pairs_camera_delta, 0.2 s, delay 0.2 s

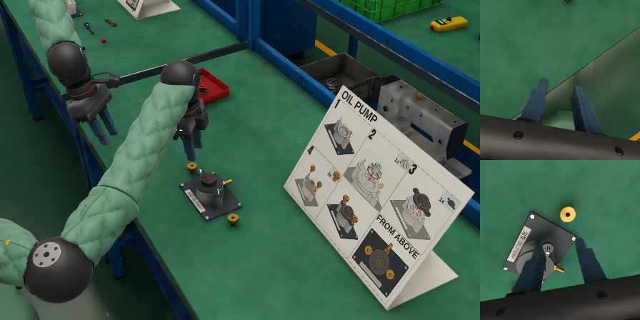R -113 -25 1407, 11 76 64, 26 -65 72, 40. L -327 -62 1396, 33 79 51, -31 61 -73, 32. Camera 966, -1 -78 -63

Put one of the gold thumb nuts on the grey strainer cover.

R: position x=-11 y=+1 z=+29 rotation rx=-4.2 ry=-36.8 rz=-25.4 | L: position x=+0 y=-1 z=+0 rotation rx=+0.0 ry=+0.0 rz=+0.0
